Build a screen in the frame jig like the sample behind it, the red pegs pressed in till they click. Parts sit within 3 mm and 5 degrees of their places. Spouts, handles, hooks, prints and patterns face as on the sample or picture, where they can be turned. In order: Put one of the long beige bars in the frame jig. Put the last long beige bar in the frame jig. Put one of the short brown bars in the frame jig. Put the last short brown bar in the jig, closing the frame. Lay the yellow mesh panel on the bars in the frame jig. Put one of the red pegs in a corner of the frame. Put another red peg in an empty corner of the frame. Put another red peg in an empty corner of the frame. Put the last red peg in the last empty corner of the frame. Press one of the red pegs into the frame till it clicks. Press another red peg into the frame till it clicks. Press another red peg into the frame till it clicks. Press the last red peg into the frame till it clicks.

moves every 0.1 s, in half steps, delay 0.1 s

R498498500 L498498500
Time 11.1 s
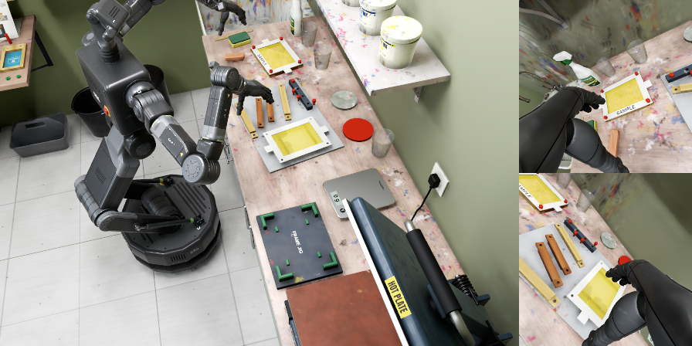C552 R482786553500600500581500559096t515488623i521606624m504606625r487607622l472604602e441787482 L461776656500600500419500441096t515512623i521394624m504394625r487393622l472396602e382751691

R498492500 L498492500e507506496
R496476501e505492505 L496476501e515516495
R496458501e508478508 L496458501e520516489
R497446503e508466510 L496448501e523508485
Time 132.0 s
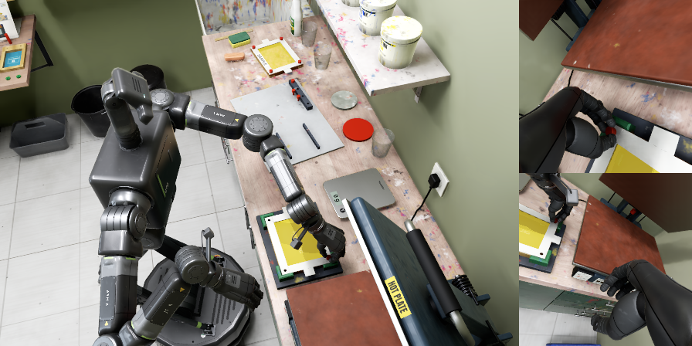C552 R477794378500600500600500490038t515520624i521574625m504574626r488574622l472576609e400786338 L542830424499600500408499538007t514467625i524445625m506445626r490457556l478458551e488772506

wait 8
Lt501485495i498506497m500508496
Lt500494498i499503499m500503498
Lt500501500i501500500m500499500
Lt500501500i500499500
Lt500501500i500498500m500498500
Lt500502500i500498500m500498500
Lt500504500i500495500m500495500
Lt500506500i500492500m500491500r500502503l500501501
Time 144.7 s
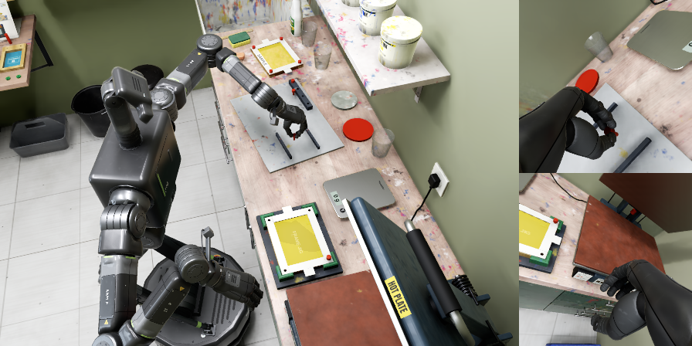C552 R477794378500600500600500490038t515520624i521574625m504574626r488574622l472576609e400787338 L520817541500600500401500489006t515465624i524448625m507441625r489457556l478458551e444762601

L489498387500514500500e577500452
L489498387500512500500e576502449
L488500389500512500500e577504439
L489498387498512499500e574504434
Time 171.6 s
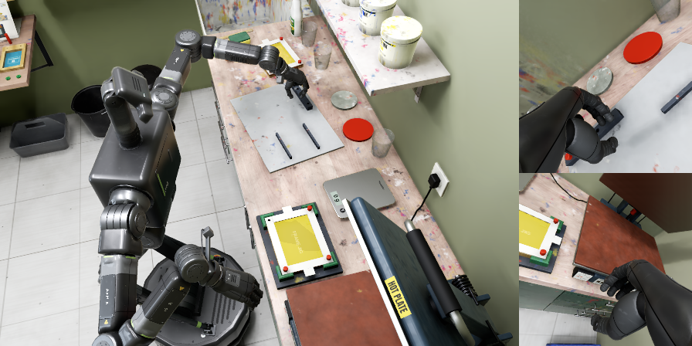C552 R477794378500600500600500490038t515520624i521574625m504574626r488574622l472576609e400787338 L524819599499600500402499480024t515472624i524434626m507433625r490460566l479461559e424761608

L495512618500484500500
L496516616503484499500
L496522608503484499500
L497522598502486501500
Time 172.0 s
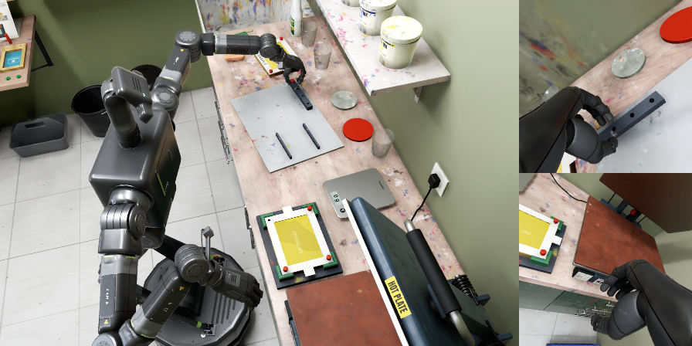C552 R477794379500600500600500490038t515520624i521574625m504574626r488574622l472576609e400787338 L523821623500600499405500469024t515472624i524434626m507433625r490460566l479461559e423761608

L498522575500490500500
L498520550500494500500
L500516527502496501500
L501512511
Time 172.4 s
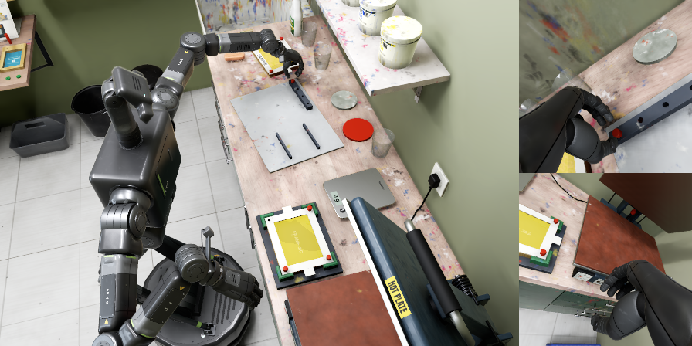C552 R477794379500600500600500490038t515520624i521574625m504574626r488574622l472576609e400787338 L522826640500600499407499462024t515472624i524434626m507433625r490460566l479461559e427764607

hold
hold
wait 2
L501498498
L502498494
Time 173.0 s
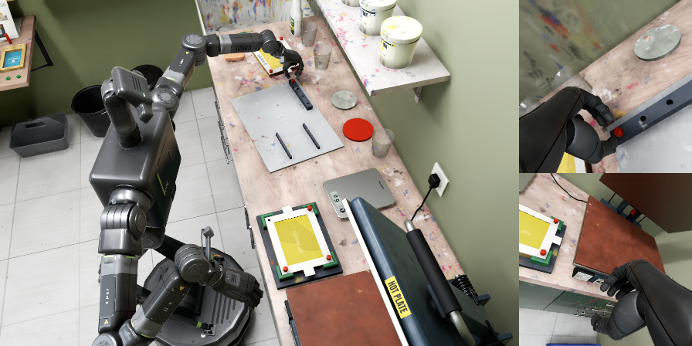C552 R477794379500600500600500490038t515520624i521574625m504574626r488574622l472576609e400787338 L522828641499600500408499462024t515472624i524434626m507433625r490460566l479461559e428764607

L502498492
hold
hold
hold
L499506497
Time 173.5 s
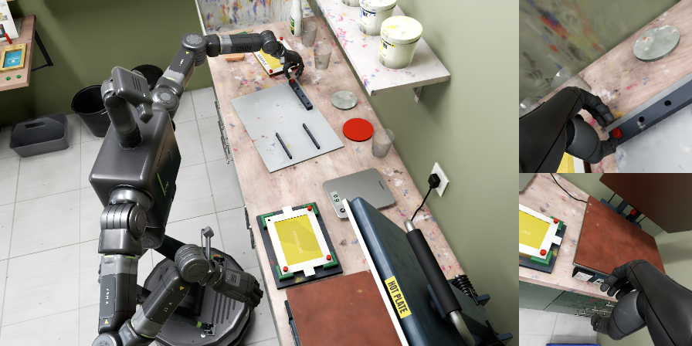C552 R477794379500600500600500490038t515520624i521574625m504574626r488574622l472576609e400787338 L523828640499600500408500462024t515472624i524434626m507433625r490460566l479461559e428764607

L499514497501500498500
L501522496
L501522498
L501520498
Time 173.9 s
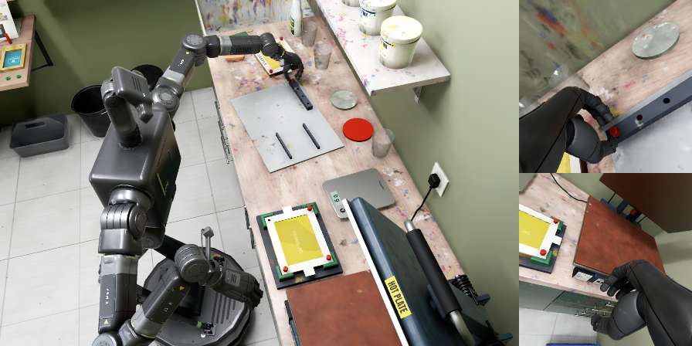C552 R477794379500600500600500490038t515520624i521574625m504574626r488574622l472576609e400787338 L523831640500600500408500462024t515472624i524434626m507433625r490460566l479461559e428765607

L501514498
hold
hold
hold
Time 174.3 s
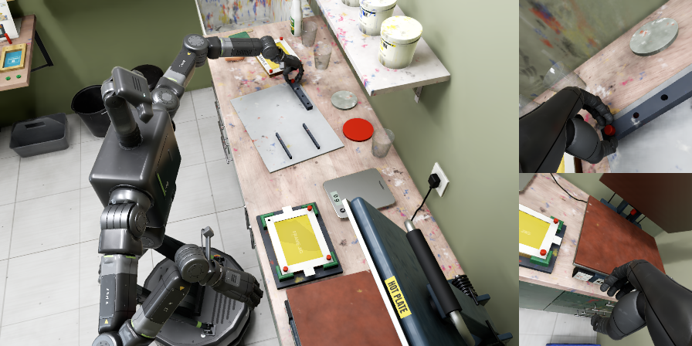C552 R477794379500600500600500490038t515520624i521574625m504574626r488574622l472576609e400787338 L523834640500600500408500462024t515472624i524434626m507433625r490460566l479461559e429766607

Lt500499501i500504500m500503500
Lt500496501i500506500m500505500
Lt500495500i500506500m500505500
Lt500494500i500506500m500505500
Lt500494500i500506500m500505500
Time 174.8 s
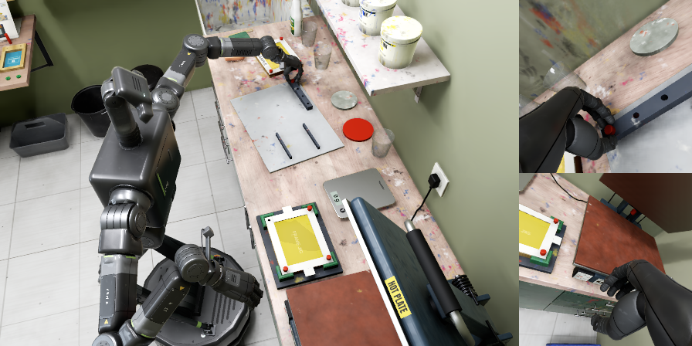C552 R477794379500600500600500490038t515520624i521574625m504574626r488574622l472576609e400787338 L523834640500600500408500462015t515469625i524439626m507438626r490460566l479461559e429766607

Lt500495500i500507500m499501500
Lt501496499i499503499m499503499
Lt501489496i499505497m499505497r500500498l500500498
Lt502483494i498508496m500508496r500500497
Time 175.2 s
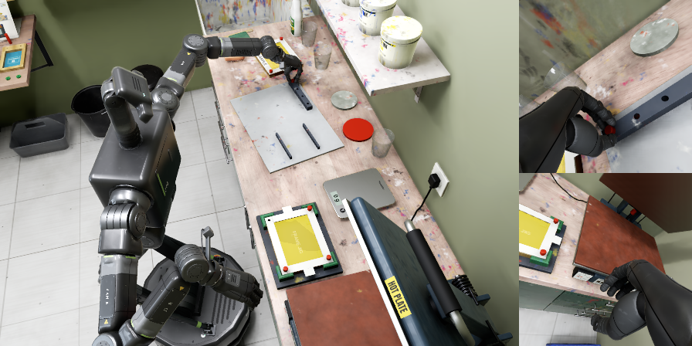C552 R477794379500600500600500490038t515520624i521574625m504574626r488574622l472576609e400787338 L523833640500600500408501461010t515466625i524442626m506439626r490460566l479461559e429765607

Lt502483493i498509496m500509496r500500497l501500497
Lt502484494i498510496r500500497
L501492498r500500497l501499498
L501484498r500500497l500500498
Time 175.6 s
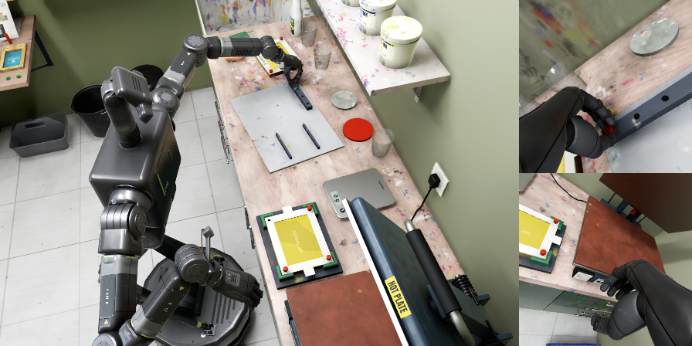C552 R477794379500600500600500490038t515520624i521574625m504574626r488574622l472576609e400787338 L523833640500600500408501461009t515465624i524442626m506439626r490460562l479461556e429765607

L503472499r500500497l500500498
L501466496
L501466490r500499497l500499498
L502472480500502500500
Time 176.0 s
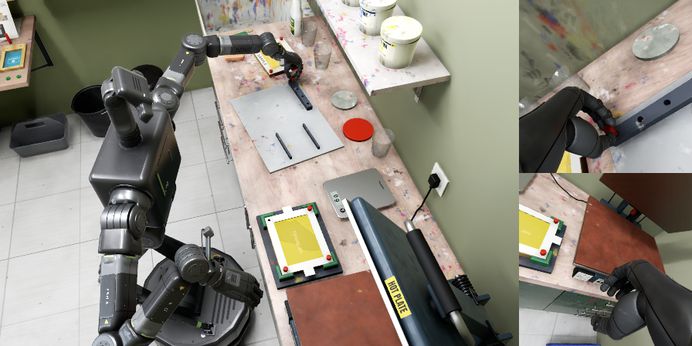C552 R477794379500600500600500490038t515520624i521574625m504574626r488574622l472576609e400787338 L523829640500600500408500461007t514464624i524443625m506441625r490460559l479460554e428765607

L504470455500506500500
L507464427499510502500r500499499l500499499
L509458402500512500500
L509458389500512500500
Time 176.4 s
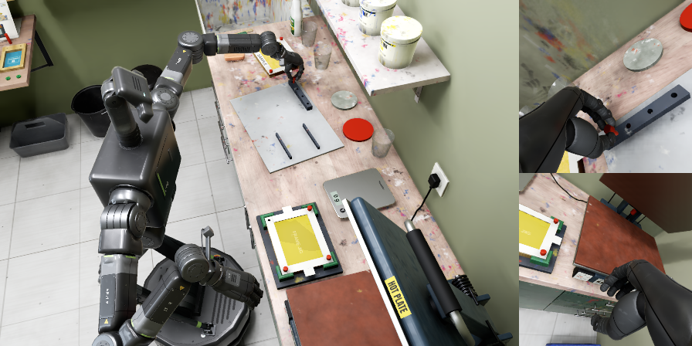C552 R477794379500600500600500490038t515520624i521574625m504574626r488574622l472576609e400787338 L524823630500600500406500466007t514464624i524443625m506441625r490459557l478459552e425763607

L507464382500514500500r500499499l500499499
L506474384499514502500
L504486386497514501500
L503496383498514499500
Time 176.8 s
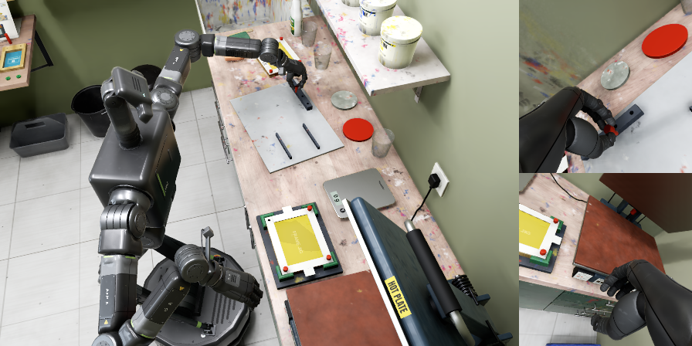C552 R477794378500600500600500490038t515520624i521574625m504574626r488574622l472576609e400787338 L525816607500600501403500474007t514464624i524443625m506441625r490458556l478458551e423761608

L498500384500516500500
L498500384500516500500
L496498383499514502500
L494500382497514501500
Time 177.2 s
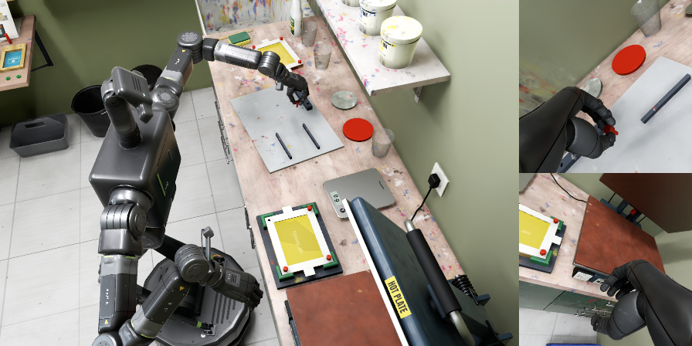C552 R477794378500600500600500490038t515520624i521574625m504574626r488574622l472576609e400787338 L525816584500600501401501484007t514464624i524443625m506441625r490458556l478458551e426762607

L492500384497514501500
L489500385500516500500e539508490
L487498384500516500500e542512487
L487496386500514500500
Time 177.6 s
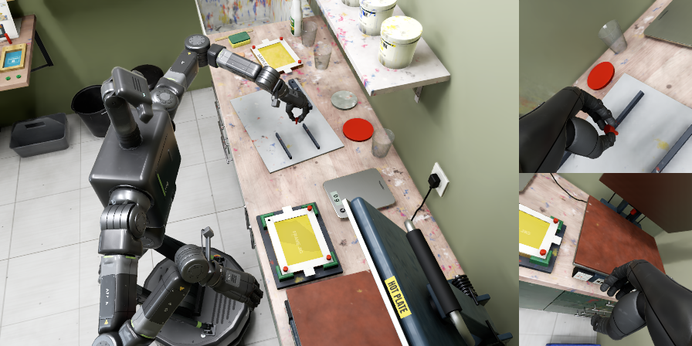C552 R477794378500600500600500490038t515520624i521574625m504574626r488574622l472576609e400787338 L523816562500600500400500494007t514464624i524443625m506441625r490458556l478458551e432765606

L483500385499514502500
L482498387500514500500
L479500386500516500500
L476500387498514499500
